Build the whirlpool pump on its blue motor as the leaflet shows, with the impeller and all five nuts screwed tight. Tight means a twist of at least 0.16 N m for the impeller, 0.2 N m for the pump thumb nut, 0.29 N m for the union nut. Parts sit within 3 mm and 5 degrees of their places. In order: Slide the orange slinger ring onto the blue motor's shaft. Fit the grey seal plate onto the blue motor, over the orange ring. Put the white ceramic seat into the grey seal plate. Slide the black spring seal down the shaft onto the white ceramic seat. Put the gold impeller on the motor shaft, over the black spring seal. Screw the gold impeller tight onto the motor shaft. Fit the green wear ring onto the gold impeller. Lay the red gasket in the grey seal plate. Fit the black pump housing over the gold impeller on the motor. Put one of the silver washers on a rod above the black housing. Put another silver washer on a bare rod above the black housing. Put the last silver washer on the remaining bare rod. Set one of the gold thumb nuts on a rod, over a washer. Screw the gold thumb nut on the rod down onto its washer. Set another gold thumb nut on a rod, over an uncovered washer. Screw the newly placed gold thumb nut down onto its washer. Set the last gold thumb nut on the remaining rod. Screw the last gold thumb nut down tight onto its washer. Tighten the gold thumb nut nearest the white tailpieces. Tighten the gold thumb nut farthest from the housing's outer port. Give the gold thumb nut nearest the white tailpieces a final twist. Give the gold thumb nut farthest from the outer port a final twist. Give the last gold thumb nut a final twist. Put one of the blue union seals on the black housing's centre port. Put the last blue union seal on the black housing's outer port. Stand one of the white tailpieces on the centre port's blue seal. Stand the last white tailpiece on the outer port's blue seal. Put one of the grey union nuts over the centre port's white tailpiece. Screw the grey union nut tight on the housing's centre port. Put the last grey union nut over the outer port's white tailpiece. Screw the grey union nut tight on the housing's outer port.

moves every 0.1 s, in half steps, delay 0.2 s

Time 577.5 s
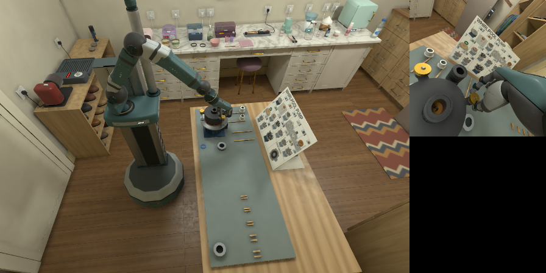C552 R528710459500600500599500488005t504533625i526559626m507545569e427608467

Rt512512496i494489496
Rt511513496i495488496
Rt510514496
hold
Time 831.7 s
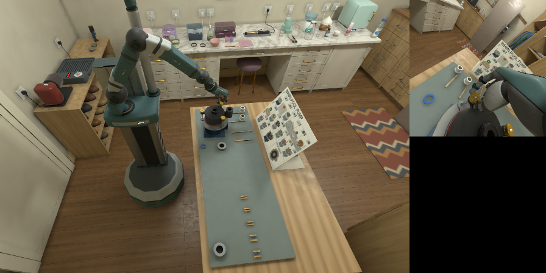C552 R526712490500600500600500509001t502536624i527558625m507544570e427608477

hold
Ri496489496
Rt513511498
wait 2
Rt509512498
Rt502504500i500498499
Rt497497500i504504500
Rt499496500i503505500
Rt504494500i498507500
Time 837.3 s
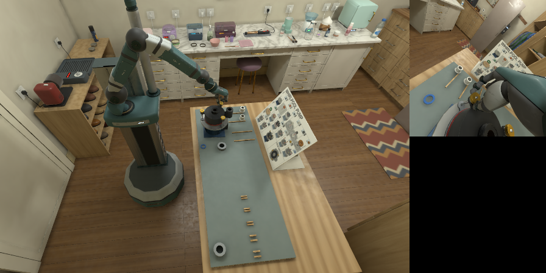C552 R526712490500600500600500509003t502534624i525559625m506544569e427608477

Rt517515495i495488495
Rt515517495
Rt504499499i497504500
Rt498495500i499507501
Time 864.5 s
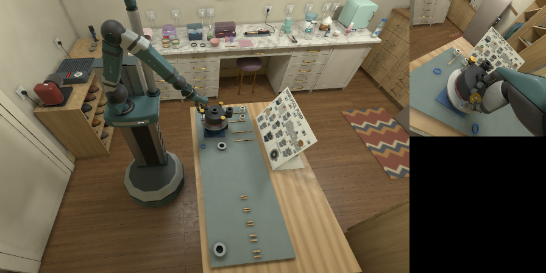C552 R497712473500600500600500497006t507532625i524560625m507544570e405597472

Rt509517495i498485495
Rt508510497i498492497
Rt508500499i498502499
Rt509496500i498506500
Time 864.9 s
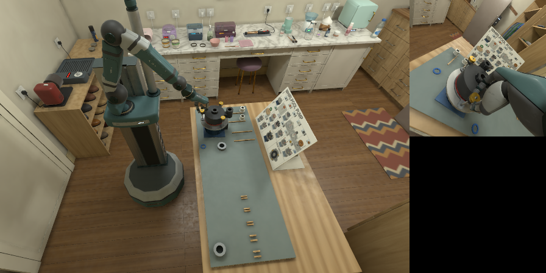C552 R497712473500600500600500497009t509530625i518564626m507544570e405597472

Rt507496500
Ri500503500
Rt499499500
Ri501500500
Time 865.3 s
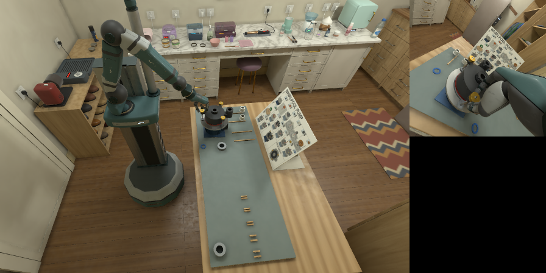C552 R497712473500600500600500497015t516527624i515569625m507544570e405597472

Rt500499500i499500500
Ri499500500m500499503
Rt500499500i500499500m499500502
Rt499502500i500498500m499499504
Rt499505500i500495500
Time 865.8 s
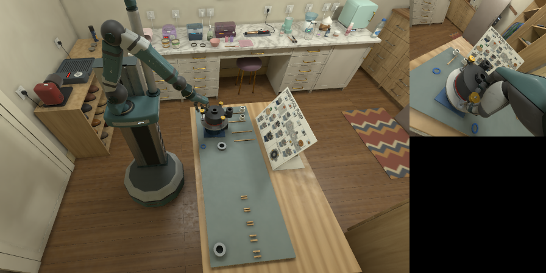C552 R497712473500600500600500497017t516525624i515570625m507544570e405597472

Rm500500502
Rt500504500i500495500
Rt500502499i500497499
Rt502518494i503482494m500500498
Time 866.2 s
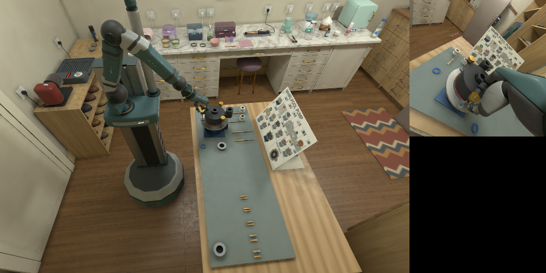C552 R497712473500600500600500497012t515528624i515566625m506543574e405597472

Rt504533486i506468485m500500497
Rt505540480i508461479m500500497
Rm500500497
Rm500500497
Rm500500497
Rm500500497
hold
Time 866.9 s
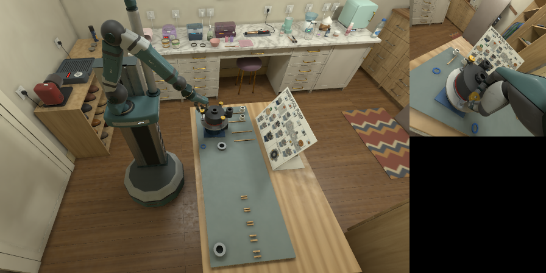C552 R497712473500600500600500497008t516531624i515564625m506544570e405597472

Rm500500497
hold
Rm500500497
hold
hold
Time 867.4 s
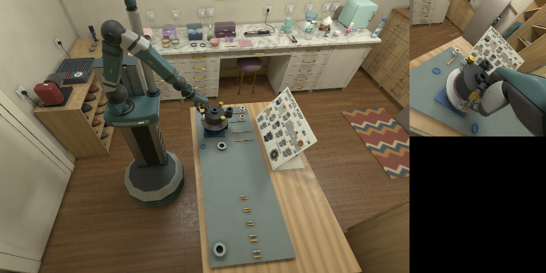C552 R497712473500600500600500497008t516531624i515564625m506544565e405597472

Rm500501499
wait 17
R501498499503502500500
R500498497503504500500
hold
hold
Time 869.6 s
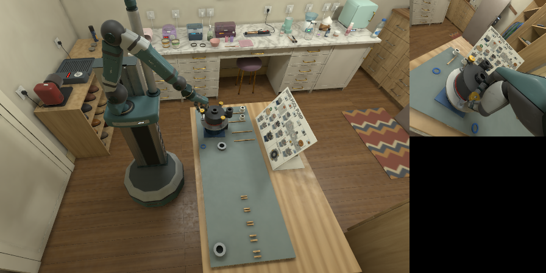C552 R497712473500600500600500496009t516531624i515564625m506545563e405597472

Rt503527489i505474489
Rt500507498i501493498
Rt500498500i500501500
Rt500497500i500503500
Rt500492500i500507500m500500501
R500500500t500488500i500512500m500499505
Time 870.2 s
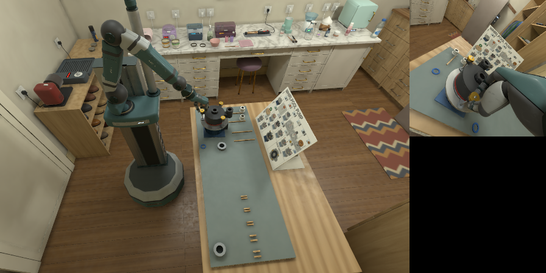C552 R497712472500600501600500495011t515529624i515565625m506545563e405597472

Rt500490500i500509500m500498507
Rt500496500i500503500m500499507
Rm500500506
hold
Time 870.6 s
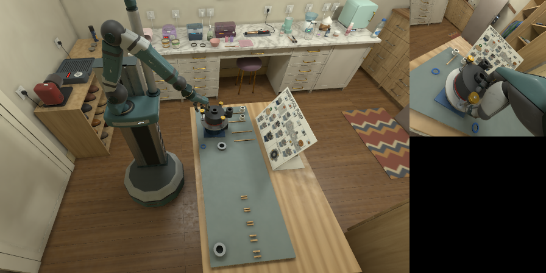C552 R497712472500600501600500495026t516518624i515576625m506543567e405597472

Rm500500503
hold
Rm500500501
hold
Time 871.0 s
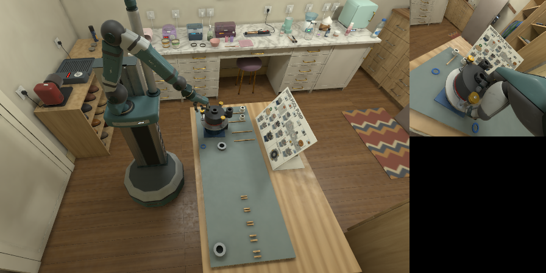C552 R497712472500600501600500495026t515518624i515575625m506543574e405597472

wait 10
R500500503497494500500
R500500506494492500500
hold
hold
hold
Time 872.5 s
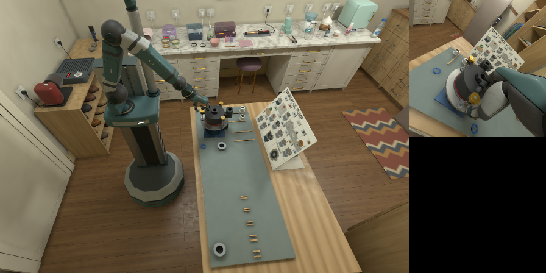C552 R497712473500600499600500498026t515518624i515575625m506543574e405597472

Rt500504500i500496500
hold
Rt500504500
Rt500504500i500496500
hold
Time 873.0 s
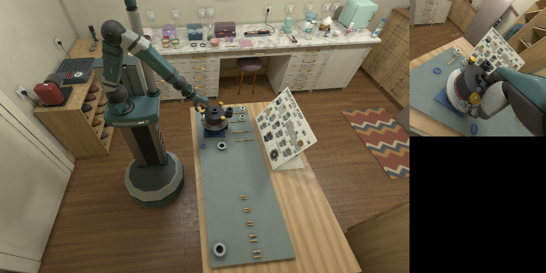C552 R497712473500600499600500499021t516521624i515572625m506543574e405597472

Rt499503500i500497500
Rt499503500i500496500
Rt500503500
Rt500503500i500496500
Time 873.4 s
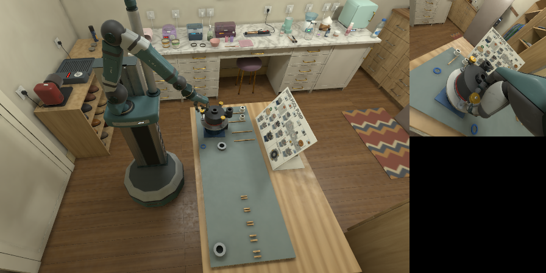C552 R497712473500600499600500499016t515525624i515568625m506543574e405597472

Rt500504500i500496500
Ri500501500
Rt501506499i501494499
Rt502521493i503478492m500500498
Rt504535484i506465483m500500497
Rt505539480i508462479m500500497
Rt505539480i508461479m500500497
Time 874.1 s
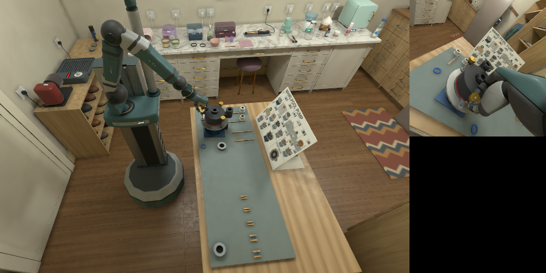C552 R497712473500600499600500499009t515530624i515564625m507543573e405597472

Rm500500497
Rm500500497
Rm500500497
hold
Rm500500497
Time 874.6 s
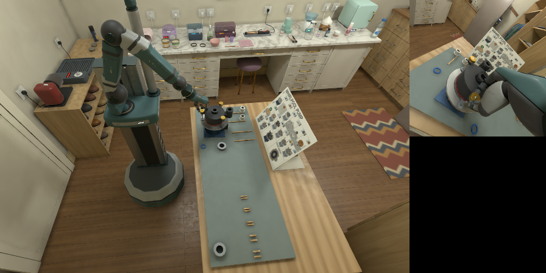C552 R497712473500600499600500499008t516531624i515564625m507543569e405597472

hold
Rm500500497
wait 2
Rm500501499
hold
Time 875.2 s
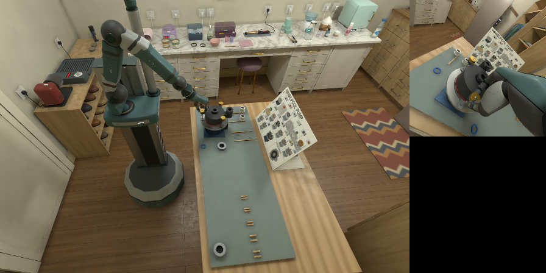C552 R497712473500600499600500499008t516531624i515564625m507543564e405597472

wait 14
R500500500500502500500
R500500497503504500500
hold
hold
hold
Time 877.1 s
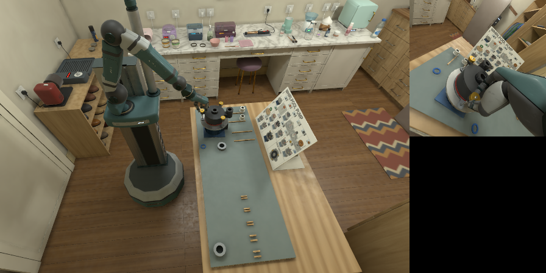C552 R497712473500600500600500497008t516531624i515564625m507544563e405597472

Rt502521492i504479492
Rt499500500i500499500
Rt500498500i499502500
Rt500497500i499504500
Rt500489500i500510500m500499503
Rt500488500i500512500m500500506
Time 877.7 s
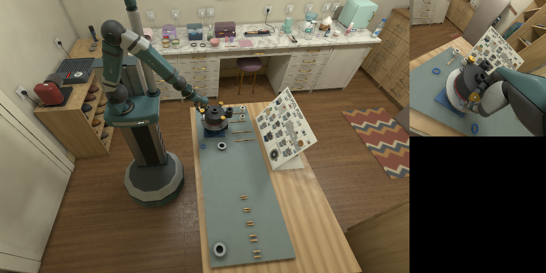C552 R497712473500600500600500497012t516528624i516565625m507544563e405597472

Rt499492500i499506500m500499507
Rt499498500m499500506
Rm499500505
hold
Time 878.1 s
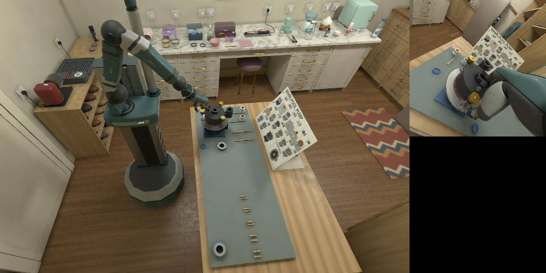C552 R497712473500600500600500497027t515517624i515576625m507543570e405597472

Rm500500502
hold
Rm500500501
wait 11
R500498503497494500500
R500498506496492501500
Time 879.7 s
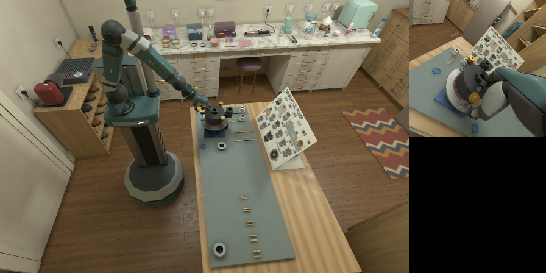C552 R497712473500600500600500497026t515518624i515575625m506543574e405597472

hold
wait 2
Rt500504500i500495500
hold
Rt500504500i500495500
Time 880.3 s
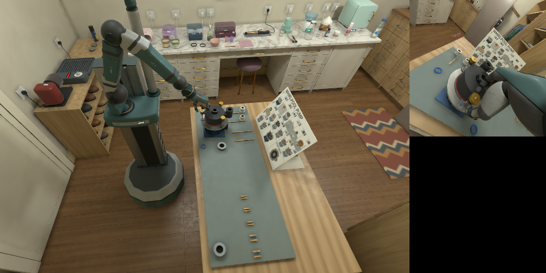C552 R497712473500600498600500500026t515518624i515575625m506543574e405597472

Rt500504500i500495500
Ri500495500
Rt500503500i500495500
Rt500503500i500495500
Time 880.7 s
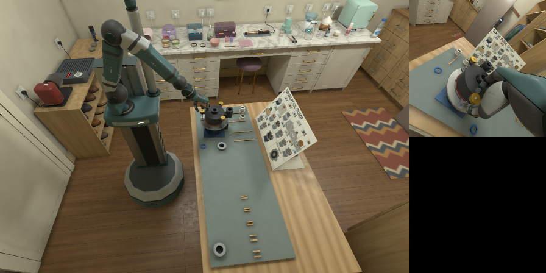C552 R497712473500600498600500500019t515522624i515570625m506543574e405597472

Rt500504500i500495500
Rt500504500i500499500
Rt500504500
Rt499500500i500497499
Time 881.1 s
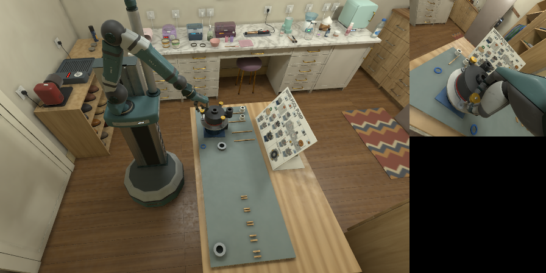C552 R497712473500600498600500500014t515526624i515566626m506543574e405597472

Rt501515495i503481494m500500499
Rt503530488i506467486m500500497
Rt505540480i508459477
Rt505539481m500500497
Rm500500497
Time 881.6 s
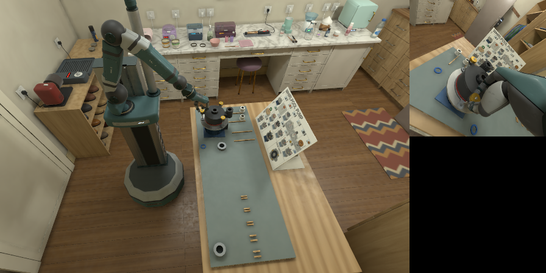C552 R497712473500600498600500500009t515529624i515563625m506543573e405597472

Rm500500497
R499500499i507461478m500500497
hold
Rm500500497
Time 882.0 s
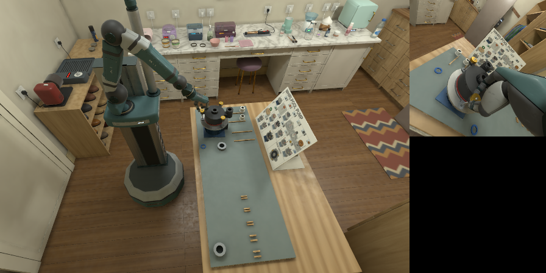C552 R497712474500600498600500500008t515530624i516562625m506544569e405597472

hold
Rm500500497
R500500497
hold
Rm500501498
hold
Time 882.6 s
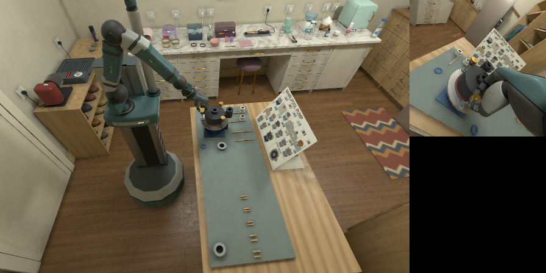C552 R497712474500600498600500500008t514530624i516562625m506544564e405597472

R499500499
hold
hold
hold
R500500497
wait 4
R500500500
hold
R500500497t506536483i507464480
Rt505529488i505470486m500501499
Rt504522492i504476490
Rt504523492
Rt505528489i506471487
Rt505532486i506468484m500500501
Rt506536483i507465481
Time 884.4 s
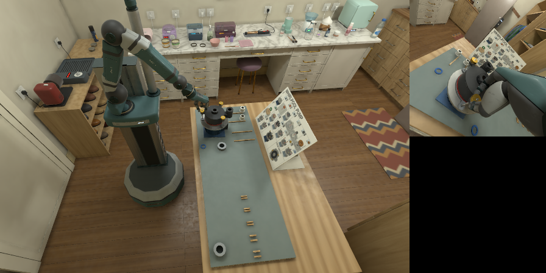C552 R497712474500600498600500501009t513530624i516561625m506545562e405597472

Rt507539481i508462478
R499500496501502499500
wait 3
Rt503521493i503479492
Rt500500499i500499500
Rt500498500i500502500
Rt500496500i500504500
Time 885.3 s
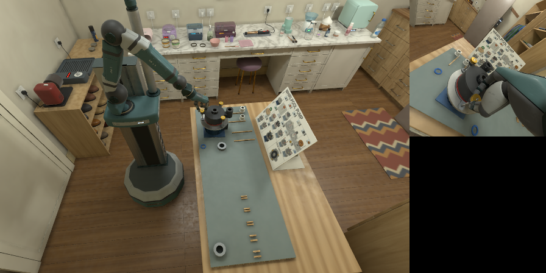C552 R497712474501600499600499500009t513530624i516561625m506545562e405597472

Rt501491500i500510499m500499503
Rt501489500i499513499m500498507
Rt501493501i499509500m500498507
Ri499503501m500499507
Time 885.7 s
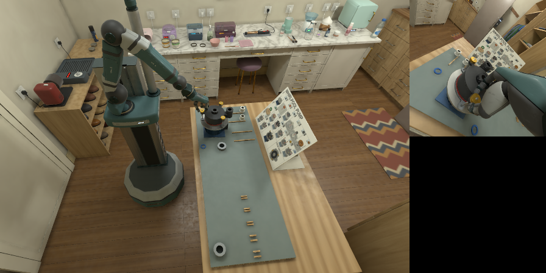C552 R497712474500600499600500499014t513526624i517565625m506545562e405597472

Rm500500505
Rt501501500m500500504
hold
hold
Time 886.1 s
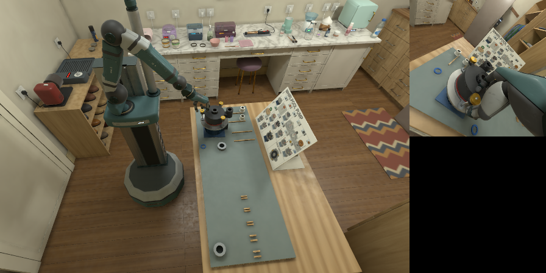C552 R497712473500600499600500499027t514518624i515575626m506543572e405597472

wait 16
Rt500505500i500494500
hold
Ri500494500
Rt500504500i500493500
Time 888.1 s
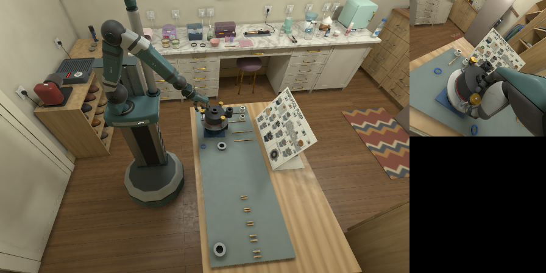C552 R497712474500600499600500499024t515519624i515574626m506543574e405597472

Rt500504500i500494500
Rt500504500i500493500
Rt500504500i500497499
Rt500504500i500498499
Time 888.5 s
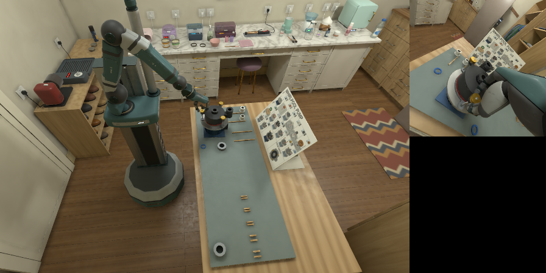C552 R497712474500600499600500499014t515525624i516565626m506543574e405597472

Rt499500500i500496499
Rt501515495i503481494m500500499
Rt503530488i506467486m500500497
Rt505540480i508458476
R499498499m500500497
